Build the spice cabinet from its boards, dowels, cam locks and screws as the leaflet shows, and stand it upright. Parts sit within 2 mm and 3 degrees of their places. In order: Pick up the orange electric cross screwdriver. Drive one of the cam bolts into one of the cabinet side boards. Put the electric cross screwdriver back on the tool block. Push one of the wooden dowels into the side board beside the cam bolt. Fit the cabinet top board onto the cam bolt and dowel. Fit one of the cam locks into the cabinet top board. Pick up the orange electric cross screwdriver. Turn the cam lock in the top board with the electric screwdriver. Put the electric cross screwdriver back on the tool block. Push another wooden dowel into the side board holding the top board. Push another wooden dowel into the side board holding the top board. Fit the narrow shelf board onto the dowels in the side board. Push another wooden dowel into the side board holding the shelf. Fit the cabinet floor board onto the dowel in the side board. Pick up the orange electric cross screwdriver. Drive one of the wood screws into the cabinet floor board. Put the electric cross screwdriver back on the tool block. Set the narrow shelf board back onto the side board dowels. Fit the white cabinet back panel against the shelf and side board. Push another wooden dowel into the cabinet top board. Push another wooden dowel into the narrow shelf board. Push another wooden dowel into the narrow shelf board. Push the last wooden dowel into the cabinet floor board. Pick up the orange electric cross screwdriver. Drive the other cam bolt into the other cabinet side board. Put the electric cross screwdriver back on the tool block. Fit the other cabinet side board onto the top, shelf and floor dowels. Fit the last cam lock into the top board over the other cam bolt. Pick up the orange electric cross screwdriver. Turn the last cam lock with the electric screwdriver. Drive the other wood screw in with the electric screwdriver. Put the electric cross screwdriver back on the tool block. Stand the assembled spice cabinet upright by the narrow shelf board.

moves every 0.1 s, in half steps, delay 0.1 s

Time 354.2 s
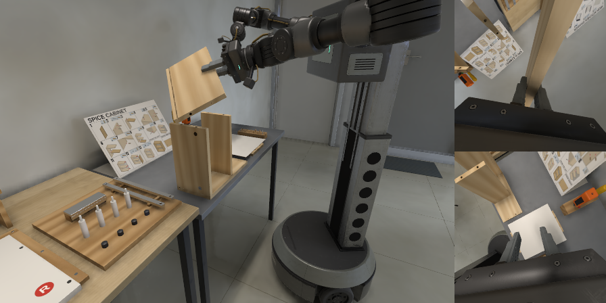C524 R501537569471591470427500569040e547467645 L485520447407526528463422450016e578491367

L512494601523502506500e421550548
L510492602523502506500e424574558
L510494602523502508500e429608574
L510494600523502508500e435634593
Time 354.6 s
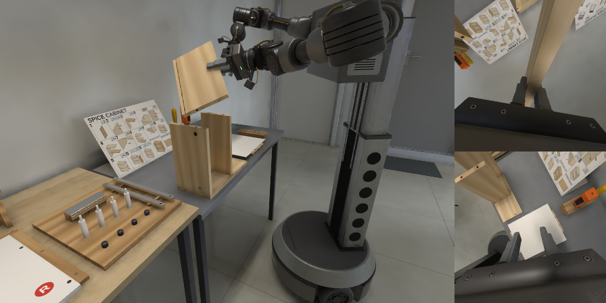C524 R501537569471591470427500569040e547467645 L488520468407517531466429438016e562501377

L510494600523502506500e449658614
L509492598523502506500e466664633
L509494598525504508500e481650648
L509494598525504508500e491622651
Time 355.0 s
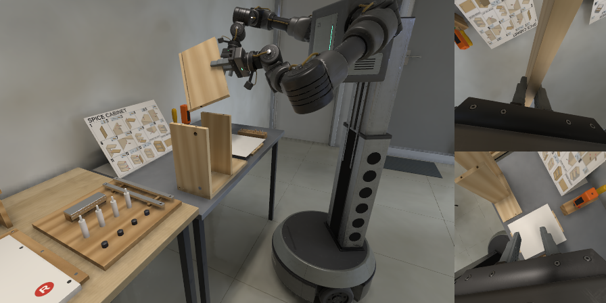C524 R501537569471591470427500569040e547467645 L489519488407509535467439428016e551530400

L512494599523502508500e495596645
L513498597523504508500e508572630
L517512595523504508500e530574610
L524536576523506506500
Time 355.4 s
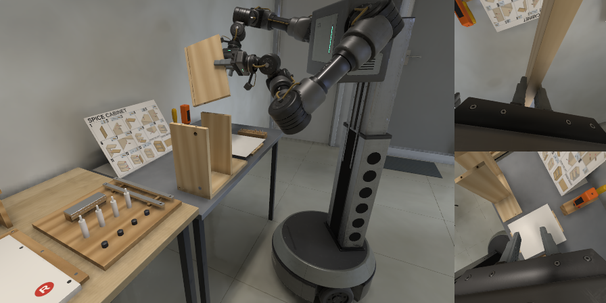C524 R501537569471591470427500569040e547467645 L491519508407500537468451419016e550551428

L532560554523506506500
L534574527523506506500
L535584509520506504500
L534588497520508504500e552528468
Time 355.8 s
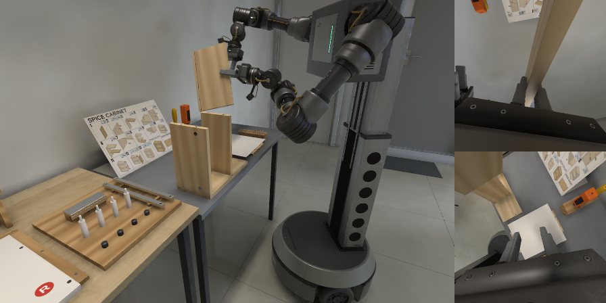C524 R501537569471591470427500569040e547467645 L497530521409490539467463413016e560563437

L534588495520508504500e550526472
L534590495520508504500e548524478
L534588495520508504500e547524486
L534588493522508504500e546522495
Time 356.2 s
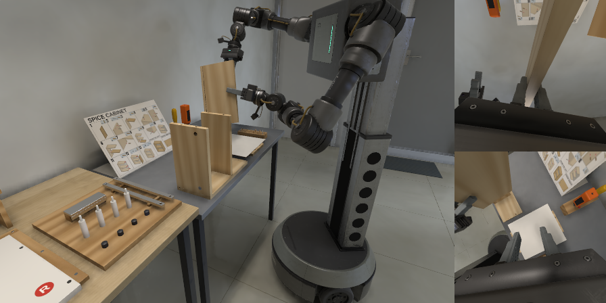C524 R501537569471591470427500569040e547467645 L504549520411482542463476410016e571569430

R502502494500504498488 L534588493522508504500e546524502
R499510466499526486500 L534588493520508504500e547524508
R499520436500552472500 L532586494520508502500e545524517
R498524416501566466500 L531588492520510502500e546524525
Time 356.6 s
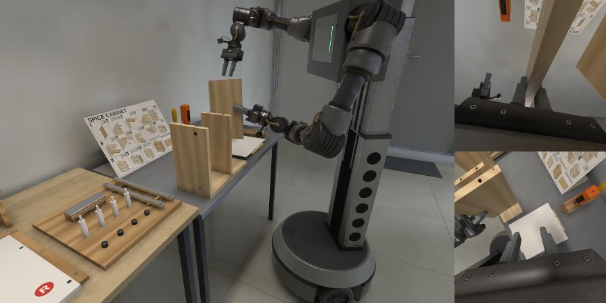C524 R501538567473592471432503574034e544467642 L511568519414472543458489410016e580574430

R497524412502570468500 L529586492518510503500e544524531
R499524414504570472500e446486376 L520566494510506501500e534520529
R502524418506570473500e456482371 L508540501504502502500e518512525
R502524420508572475500e466480366 L502516502e507506515
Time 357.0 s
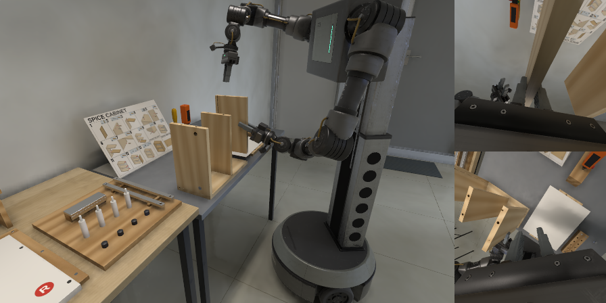C524 R500543549484597483477513596028e531464618 L516585517417466545452499412016e589578435

R500524416510572477500e476488363 L500504500e503502508
R499522414512572479500e483492361 Le498500502
R500520420513568483500e494496370
R500512452509544489500
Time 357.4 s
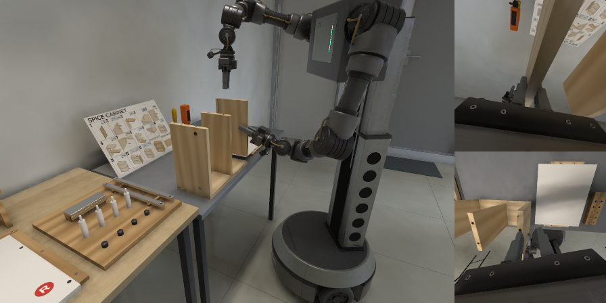C524 R500548532496600496529505596028e525461590 L516588517417466545452500412016e590579437

R501504484 L502496502502498502500
hold
hold
hold
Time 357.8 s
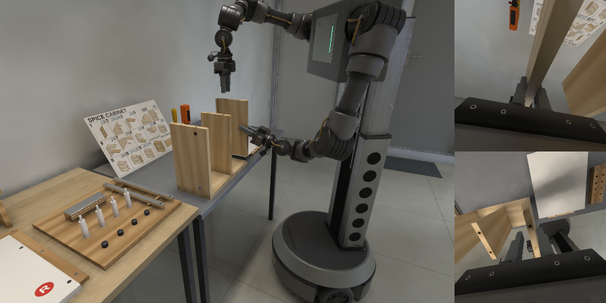C524 R500550526500600501547499588028e525461579 L516588517417466544453500412016e590579437

hold
L500498496
R500498498 L500498496
R498498500 L498498498
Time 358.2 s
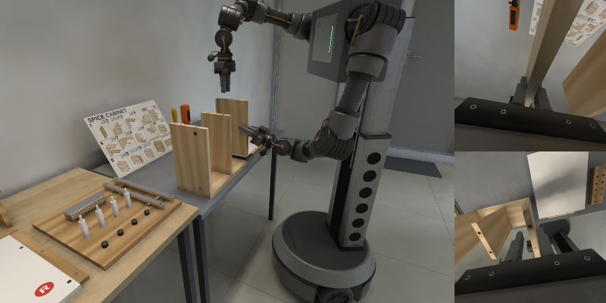C524 R500550526500600500547500588028e525461579 L516588517417466544453500412016e590579437

hold
hold
hold
R502500500 L502504500
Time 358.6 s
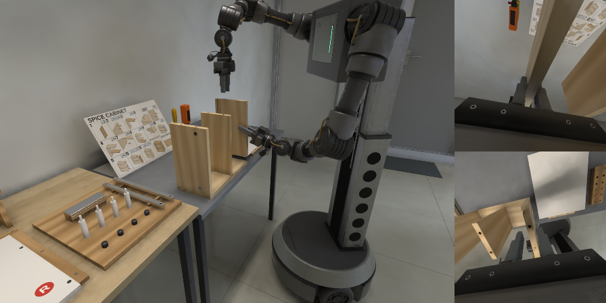C524 R500550526500600500547500588028e525461578 L516588517417466544453500412016e590579437

L502512502502502504500
hold
hold
hold
